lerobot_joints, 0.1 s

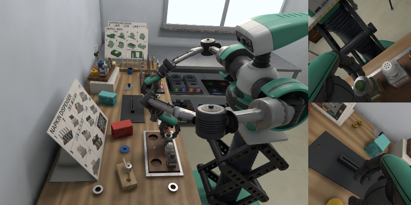R joints 81 85 -86 123 54 -54 50, 479 -318 111, 0 0 -100, 100 -1 0, 30, tips 15 24 124, 24 69 126, 6 69 125, -10 40 66, -22 39 59. L joints 96 17 -104 78 124 -95 -123, 409 27 82, -1 -1 -100, 100 -2 -1, 32, tips 16 -23 124, 23 -70 125, 6 -71 125, -10 -43 56, -22 -42 50. Torso joints 237. Base. Camera 587 791 751, -11 -84 -53, -99 8 7
{"right_j1.pos": 81.3, "right_j2.pos": 85.0, "right_j3.pos": -85.6, "right_j4.pos": 122.7, "right_j5.pos": 54.4, "right_j6.pos": -53.7, "right_j7.pos": 50.2, "right_grip.pos": 31, "right_thumb_x.pos": 15.3, "right_thumb_y.pos": 24.0, "right_thumb_z.pos": 124.3, "right_index_x.pos": 23.6, "right_index_y.pos": 69.3, "right_index_z.pos": 125.8, "right_middle_x.pos": 5.9, "right_middle_y.pos": 69.0, "right_middle_z.pos": 124.7, "right_ring_x.pos": -10.1, "right_ring_y.pos": 40.3, "right_ring_z.pos": 66.1, "right_little_x.pos": -21.6, "right_little_y.pos": 39.2, "right_little_z.pos": 59.4, "left_j1.pos": 95.9, "left_j2.pos": 16.6, "left_j3.pos": -104.3, "left_j4.pos": 77.8, "left_j5.pos": 123.9, "left_j6.pos": -94.7, "left_j7.pos": -122.9, "left_grip.pos": 33, "left_thumb_x.pos": 15.5, "left_thumb_y.pos": -23.5, "left_thumb_z.pos": 124.1, "left_index_x.pos": 23.3, "left_index_y.pos": -70.3, "left_index_z.pos": 124.8, "left_middle_x.pos": 6.4, "left_middle_y.pos": -70.7, "left_middle_z.pos": 124.7, "left_ring_x.pos": -9.9, "left_ring_y.pos": -43.2, "left_ring_z.pos": 55.6, "left_little_x.pos": -22.0, "left_little_y.pos": -42.0, "left_little_z.pos": 50.4, "t1.pos": 237.4, "forward.pos": 0.0, "left.pos": 0.0, "turn_left.pos": 0.0}

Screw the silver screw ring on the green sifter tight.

{"right_j1.pos": 81.3, "right_j2.pos": 84.9, "right_j3.pos": -85.6, "right_j4.pos": 122.7, "right_j5.pos": 54.4, "right_j6.pos": -53.7, "right_j7.pos": 50.3, "right_grip.pos": 32, "right_thumb_x.pos": 15.4, "right_thumb_y.pos": 24.0, "right_thumb_z.pos": 124.3, "right_index_x.pos": 23.6, "right_index_y.pos": 69.3, "right_index_z.pos": 125.8, "right_middle_x.pos": 5.9, "right_middle_y.pos": 69.1, "right_middle_z.pos": 124.7, "right_ring_x.pos": -10.2, "right_ring_y.pos": 39.7, "right_ring_z.pos": 65.9, "right_little_x.pos": -20.9, "right_little_y.pos": 39.3, "right_little_z.pos": 59.0, "left_j1.pos": 97.7, "left_j2.pos": 9.5, "left_j3.pos": -107.0, "left_j4.pos": 76.6, "left_j5.pos": 116.5, "left_j6.pos": -103.4, "left_j7.pos": -143.3, "left_grip.pos": 18, "left_thumb_x.pos": 16.0, "left_thumb_y.pos": -40.9, "left_thumb_z.pos": 119.3, "left_index_x.pos": 22.4, "left_index_y.pos": -63.0, "left_index_z.pos": 123.1, "left_middle_x.pos": 6.3, "left_middle_y.pos": -63.3, "left_middle_z.pos": 123.0, "left_ring_x.pos": -10.1, "left_ring_y.pos": -43.4, "left_ring_z.pos": 55.5, "left_little_x.pos": -21.6, "left_little_y.pos": -42.0, "left_little_z.pos": 50.3, "t1.pos": 237.5, "forward.pos": -0.1, "left.pos": 0.0, "turn_left.pos": 0.0}
